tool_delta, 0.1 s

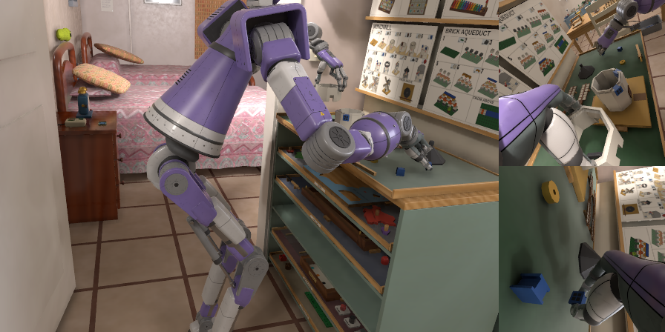R 565 392 1155, 72 69 -12, 23 -7 97, 5, tips 16 33 124, 15 62 125, 7 44 67, -10 41 60. L 325 240 1598, 0 100 0, -79 0 61, 93, tips 15 6 124, 23 -102 125, 6 -101 126, -10 -43 55. Base. Camera 1235, 2 35 94, 100 -5 0

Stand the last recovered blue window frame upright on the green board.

R503499503500498498495t500503499i500497499m500500500r500500500 L500500500500500500486t501483502i499509502m500508500r500500500 B500500500
